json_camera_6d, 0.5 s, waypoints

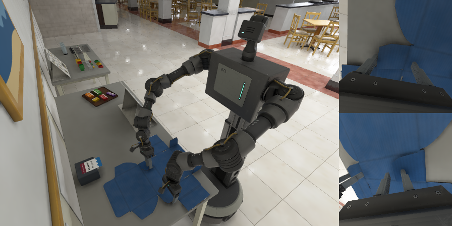R -128 329 1124, 14 96 23, -52 -12 84, 29. L -3 446 990, -14 79 59, -57 -56 61, 90. Base. Camera 1764, 3 -79 -62
{"right": {"position": [-0.128, 0.329, 1.124], "rotation": [-0.839, 0.240, -0.488, -0.525, -0.120, 0.843], "gripper": 0.029}, "left": {"position": [-0.003, 0.446, 0.990], "rotation": [-0.813, 0.250, -0.527, -0.565, -0.559, 0.607], "gripper": 0.090}, "base": [0.000, 0.000, 0.000]}

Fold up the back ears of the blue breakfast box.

{"right": {"position": [-0.128, 0.333, 1.127], "rotation": [-0.839, 0.239, -0.488, -0.525, -0.124, 0.842], "gripper": 0.030}, "left": {"position": [-0.029, 0.381, 0.987], "rotation": [-0.812, 0.252, -0.526, -0.566, -0.559, 0.606], "gripper": 0.091}, "base": [0.000, 0.000, 0.000]}
